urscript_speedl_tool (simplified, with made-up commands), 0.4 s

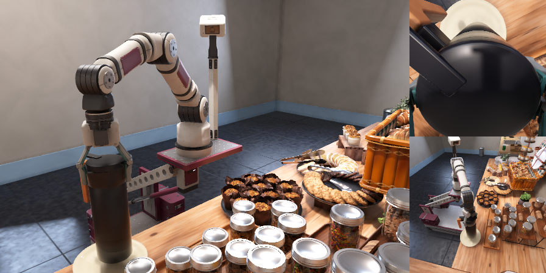R -253 341 758, 1 100 0, 97 0 26, 93. Camera 608, 0 30 95, 100 1 0

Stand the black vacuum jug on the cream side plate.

speedl(in_tool([-0.005, -0.010, 0.036, 0.00, 0.00, 0.00]), a=5)
rq_move(97)
